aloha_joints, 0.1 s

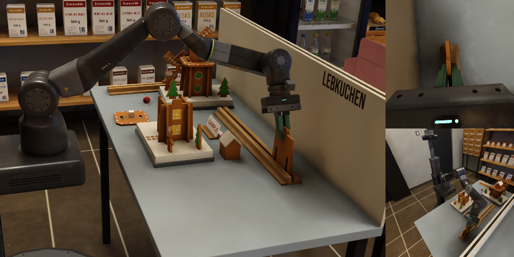R joints 12 65 39 -27 72 86, 746 -302 126, 0 -44 -90, -100 1 0, 8. Torso joints 426. Base. Camera -9 -1570 775, 31 86 -40, 95 -32 4
[0.207, 1.129, 0.687, -0.471, 1.261, 1.505, 0.07, 0.426, 0.000, 0.000, 0.000]

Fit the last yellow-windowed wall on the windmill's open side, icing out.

[0.206, 1.118, 0.672, -0.468, 1.286, 1.495, 0.07, 0.426, 0.000, 0.000, 0.000]
